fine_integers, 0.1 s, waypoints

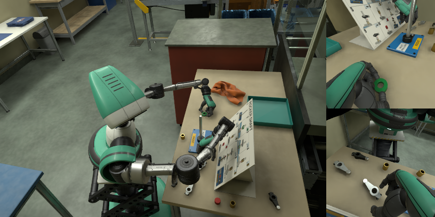R 481 -109 904, -4 -40 -92, -90 41 -13, 30, tips 15 15 125, 15 78 125, 6 43 74, -10 40 66, -21 39 60. L 560 272 847, -43 -26 -87, -51 86 0, 18, tips 17 -24 106, 17 -71 107, 6 -44 68, -9 -40 61, -21 -40 55. Base. Camera 293 -817 1922, 0 75 -66, 99 -10 -12
48101,-10887,90425,15168,-24139,4652,3015,1510,1533,12463,1517,7755,12531,623,4341,7443,-1027,4008,6620,-2130,3889,5972,55993,27215,84668,6969,-25392,1891,1808,1696,-2423,10573,1685,-7064,10723,620,-4398,6846,-949,-4027,6070,-2102,-3954,5462,0,0,0

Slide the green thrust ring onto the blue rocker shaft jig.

48143,-10830,90443,15076,-24208,4660,3046,1516,1497,12470,1506,7747,12541,624,4343,7478,-985,4010,6607,-2100,3905,5911,55957,27273,84624,7051,-25374,1754,298,1692,-2721,10553,1687,-6705,10660,620,-4399,6543,-1001,-4082,5845,-2090,-4068,5294,-16,15,6
